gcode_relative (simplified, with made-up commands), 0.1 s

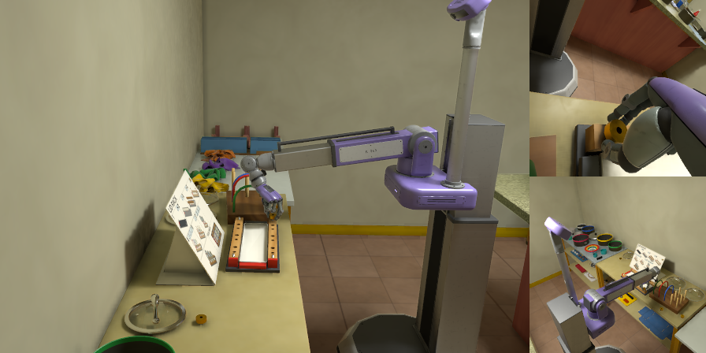R 634 69 905, 0 0 -100, -82 57 0, 23, tips 15 28 122, 24 65 123, 6 67 123, -8 29 64, -17 31 57. Base. Camera 739 1984 1659, -3 -96 -29, -100 3 2

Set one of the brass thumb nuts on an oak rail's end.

G91 G1 X-0.6 Y0.0 Z-0.5 A0.0 B0.0 C0.0 S8.0
